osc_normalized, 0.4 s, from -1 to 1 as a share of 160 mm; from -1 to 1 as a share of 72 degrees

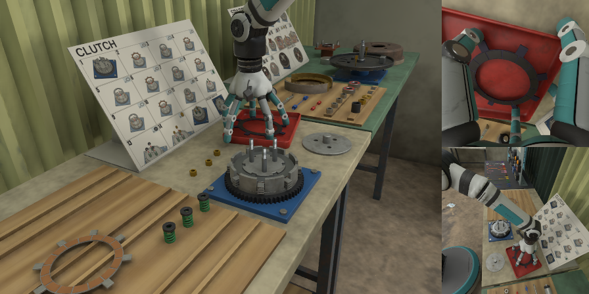R 698 -239 21, 0 0 -100, 85 -53 0, 138, tips 0 -80 148, 89 -29 145, 41 56 149, -47 67 146, -89 -29 145. Camera 331 532 398, 46 -76 -45, -87 -49 -6

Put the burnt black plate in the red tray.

[-0.003, 0.008, 0.002, 0.000, 0.000, 0.000, -0.56, 0.000, 0.000, 0.000, 0.000, 0.000, 0.000, 0.000, 0.000, 0.000, 0.000, 0.000, 0.000, 0.000, 0.000, 0.000]
